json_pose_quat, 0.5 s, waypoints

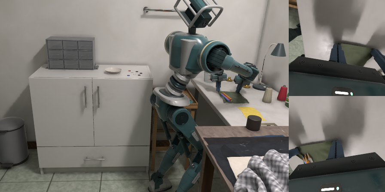R 528 84 779, -3 26 -96, 95 -28 -11, 2. L 382 131 790, 10 -4 -99, 95 -30 10, 2. Base. Camera -842 -1400 1416, 36 87 -35, 93 -37 4
{"right": {"position": [0.528, 0.084, 0.779], "rotation": [0.116, -0.798, -0.587, -0.067], "gripper": 0.002}, "left": {"position": [0.382, 0.131, 0.790], "rotation": [0.044, 0.806, 0.589, 0.028], "gripper": 0.002}, "base": [0.000, 0.000, 0.000]}

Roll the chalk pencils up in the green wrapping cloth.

{"right": {"position": [0.531, 0.083, 0.779], "rotation": [0.115, -0.799, -0.587, -0.067], "gripper": 0.001}, "left": {"position": [0.371, 0.135, 0.790], "rotation": [0.015, 0.808, 0.590, 0.007], "gripper": 0.000}}
